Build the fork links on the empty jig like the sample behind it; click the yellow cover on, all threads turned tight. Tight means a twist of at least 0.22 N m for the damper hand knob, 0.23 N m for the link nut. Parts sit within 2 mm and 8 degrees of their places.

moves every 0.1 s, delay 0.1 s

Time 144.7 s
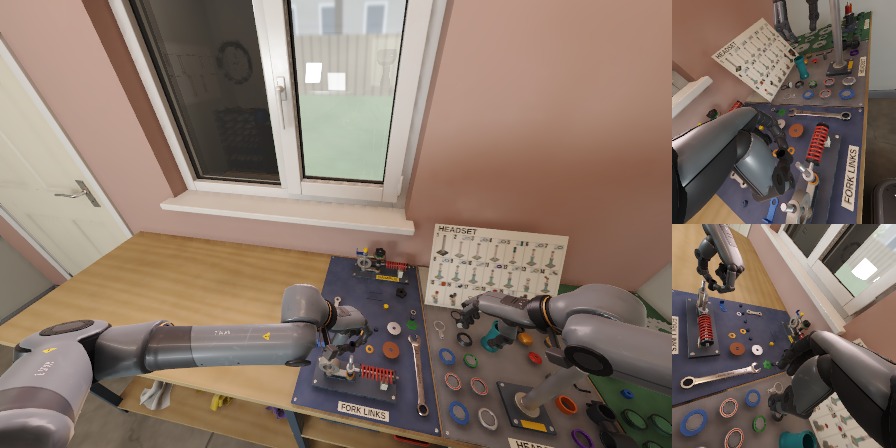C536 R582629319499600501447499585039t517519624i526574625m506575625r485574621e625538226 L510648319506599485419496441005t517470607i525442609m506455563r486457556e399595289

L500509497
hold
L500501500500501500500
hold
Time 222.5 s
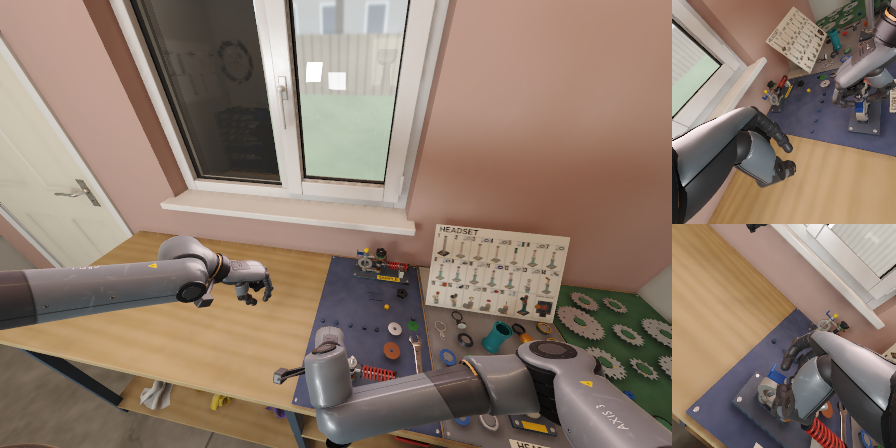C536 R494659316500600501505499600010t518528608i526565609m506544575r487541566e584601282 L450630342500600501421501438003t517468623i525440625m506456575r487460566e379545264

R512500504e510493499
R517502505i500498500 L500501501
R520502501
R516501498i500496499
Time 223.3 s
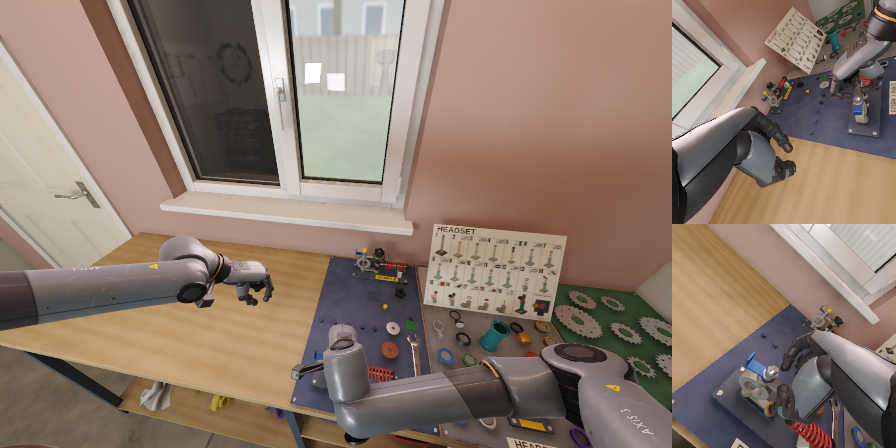C535 R500660322499600501505499600009t517528608i525564608m506544575r487541566e588598282 L449630342500600501421501438003t517468623i525440625m506456575r487460566e378546265

R488500496e490502505 L499500500
R485500495e487502506
R483500498t505500500
R483501501t507501500
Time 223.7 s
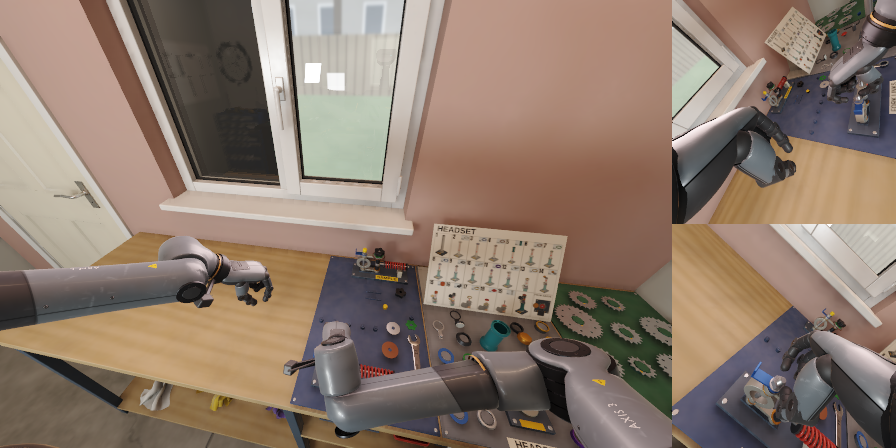C536 R496659321499600501505499600010t512527608i526564609m506544575r487541566e584599284 L449629342500600501421500438003t517468623i525440625m506456575r487460566e377545265

R491501491t505501499
R502500480
R510500484t499500500 L503499500
R512500497
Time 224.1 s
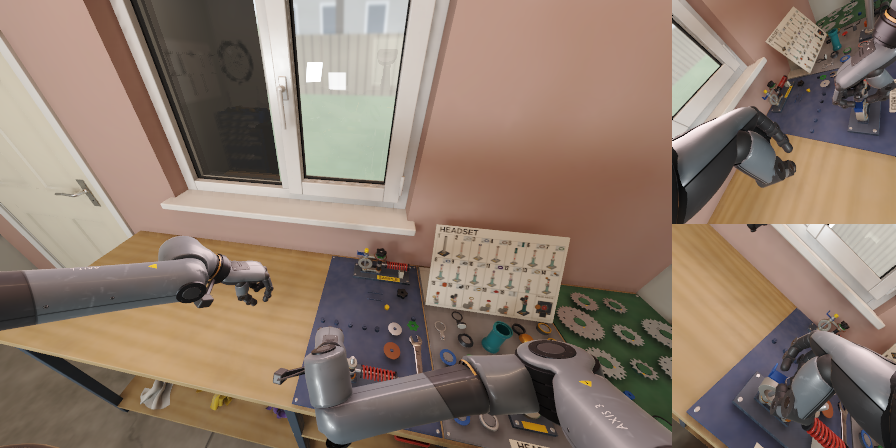C536 R494660316500600501505499600010t519528607i526564609m506544575r487541566e584601282 L450630342500600501421501438003t517468623i525440625m506456575r487460566e379545264

R509500507t498500500 L502499499
R510501513i500499499
R509501510e505494502
hold
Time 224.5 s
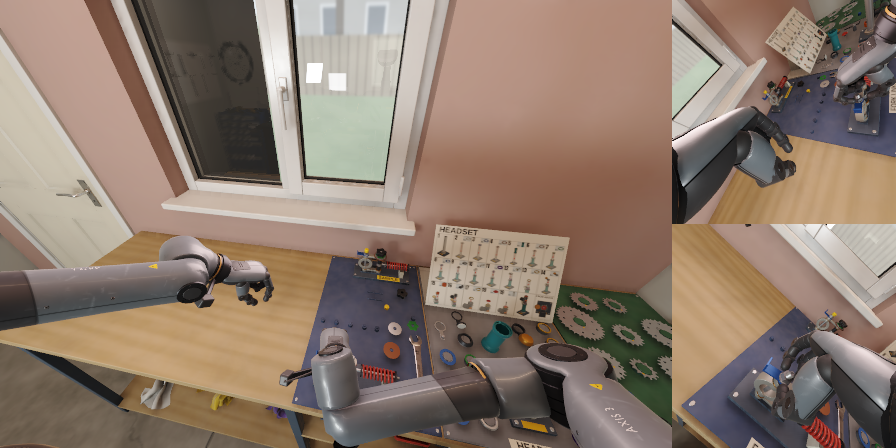C536 R498660319500600501505499600010t518528607i526565609m506544575r487541566e587599282 L450630342500600501421501438003t517468623i525440625m506456575r487460566e379546264

hold
L498500499
hold
hold
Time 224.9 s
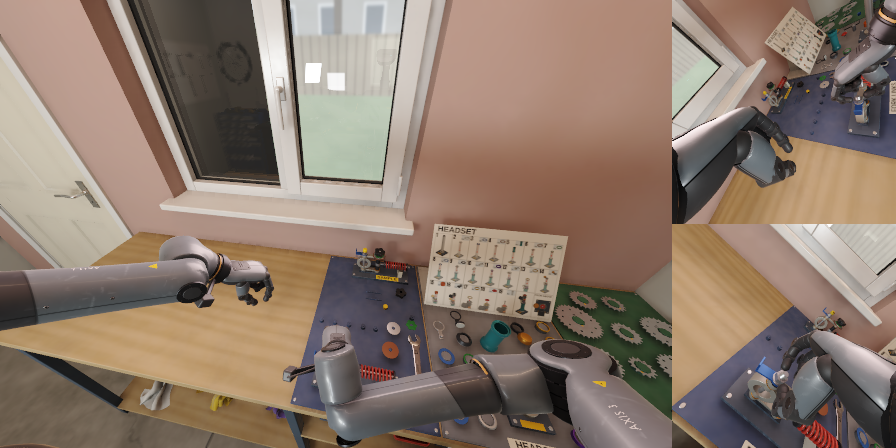C536 R497659319499600501505499600010t517528607i526565609m506544575r487541566e586599283 L450630342500600501421501438003t517468623i525440625m506456575r487460566e378545264

R500500500
R500500500
R498500500
R499500498
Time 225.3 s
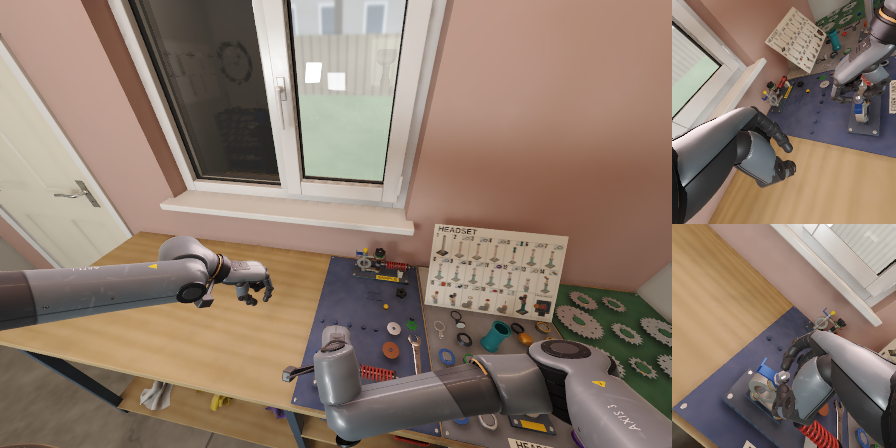C536 R497659319499600501505499600010t517528607i526565609m506544575r487541566e586599283 L449630342500600501421501438003t517468623i525440625m506456575r487460566e378545264

R504500494
R509500492
R511500493 L501499500
R508501502
